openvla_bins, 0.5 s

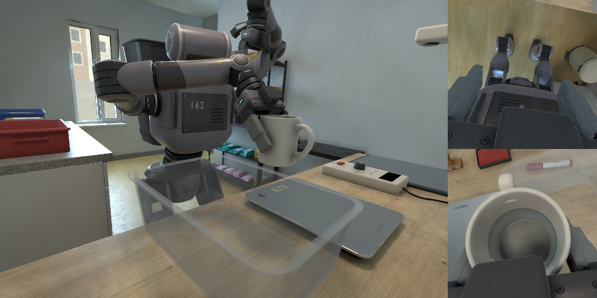R 115 -13 461, 37 84 -40, -82 9 -57, 82. L 99 -260 762, -4 97 23, -76 12 -63, 94. Camera 292, 4 -97 -23

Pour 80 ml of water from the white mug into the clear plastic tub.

75 131 103 128 128 128 195 128 128 128 128 128 128 255
